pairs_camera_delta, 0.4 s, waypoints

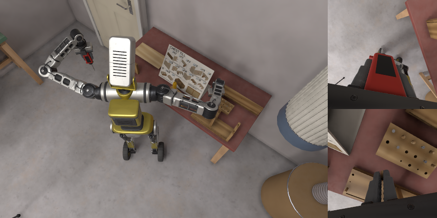R 379 -80 1648, 2 43 90, 100 -2 -2, 6. L -523 -355 1497, 2 44 90, 98 -18 7, 42. Base. Camera 1580, -2 -43 -90

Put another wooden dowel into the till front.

R: position x=-91 y=+31 z=+16 rotation rx=-0.1 ry=+3.0 rz=+7.3 grip=-6 | L: position x=+0 y=+0 z=-1 grip=-10 | base forward=+0 left=+0 turn_left=+0.0
